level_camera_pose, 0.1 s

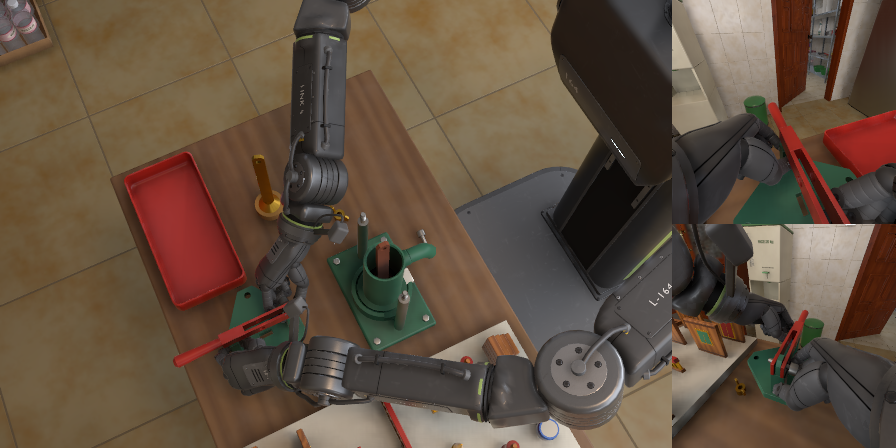R -89 1061 313, 26 79 -56, -90 0 -43, 1, tips 12 34 102, 12 58 104, 6 38 53, -9 36 47, -18 35 43. L -167 1062 265, -25 79 56, 90 -1 43, 0, tips 13 -36 102, 13 -56 104, 6 -38 53, -9 -36 47, -19 -35 43. Base. Camera 1148, -2 92 39, 100 3 0
R478765328526579444410500457001t500500500i500500500m500500500r500500500l500500500 L458766316475579556590499543000t500500500i500500500m500500500r500500500l500500500 B500500500

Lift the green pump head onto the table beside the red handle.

R476773328526579444410500457000t508537472i514449460r500499501 L457774315474579555590499543000t509464471i514550459
